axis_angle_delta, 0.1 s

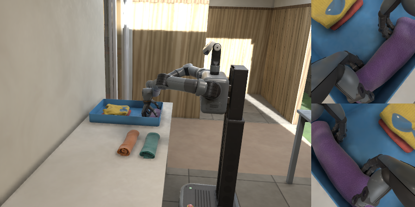R 500 -314 850, -60 -2 -80, 76 30 -57, 66, tips 17 6 124, 27 88 125, 6 89 125, -16 85 121. L 490 -144 848, -60 -3 -80, -78 24 58, 65, tips 17 -7 124, 27 -87 125, 6 -89 124, -16 -85 121. Base. Camera 215 1862 1605, 12 -95 -30, -99 -13 3

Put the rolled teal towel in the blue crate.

right position: -0.4 0.0 0.1; rotation: 0.03 1.00 -0.02 2.6; gripper: 6.2; thumb: 0.0 0.2 0.0; index: 0.0 -0.2 0.0; middle: 0.0 -0.2 0.0; ring: 0.0 -0.2 0.0
left position: -0.4 0.0 0.1; rotation: 0.02 1.00 0.00 2.5; gripper: 6.1; thumb: 0.0 -0.2 0.0; index: 0.0 0.2 0.0; middle: 0.0 0.2 0.0; ring: 0.0 0.2 0.0
base: 0.0 0.0 0.0
